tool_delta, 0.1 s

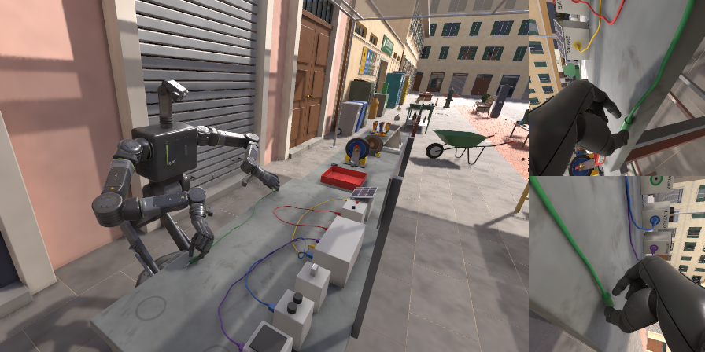R -219 632 748, -36 73 -58, 85 0 -52, 9, tips 15 29 124, 16 63 124, 7 43 74, -10 40 65, -21 39 59. L 93 632 1356, 39 73 56, -82 0 57, 10, tips 15 -30 124, 16 -66 125, 7 -44 73, -10 -40 65, -21 -39 59. Base. Camera 653, 2 38 93, 100 -5 0

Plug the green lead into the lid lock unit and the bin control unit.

R504500507500500500503t499499501i499504501m500500501r500500501l500500501 L505501507500500500494t500494499i500506499m500500499r500500499l500500499 B500500500
